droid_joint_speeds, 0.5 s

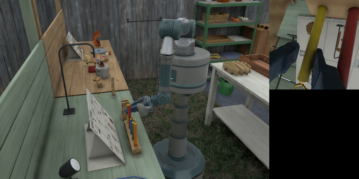R joints -33 74 101 80 -61 -6, 586 112 935, 64 -61 -47, 69 72 0, 28. Torso joints 426. Base. Camera 1190 1118 1676, -49 -75 -45, -83 56 -2

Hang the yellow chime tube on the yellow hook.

[0.00, 0.00, 0.00, 0.00, 0.00, 0.00, 0.86, 0.000, 0.000, 0.000, 0.000]
